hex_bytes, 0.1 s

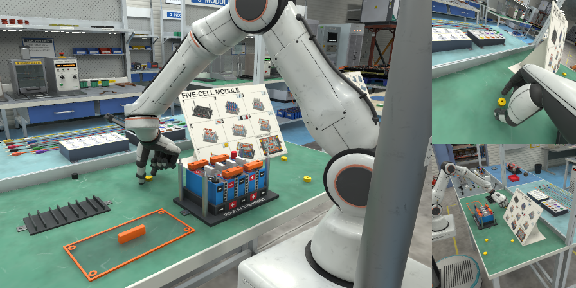R -219 414 985, -25 96 16, 40 -5 91, 27, tips 21 32 177, 22 98 178, 9 61 105, -14 58 92, -31 55 84. Base. Camera 438, 0 30 95, 100 -1 0

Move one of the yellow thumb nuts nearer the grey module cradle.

82B7F77D3800800800D0180A8667F68027E4801800800800800800800800800800800800800
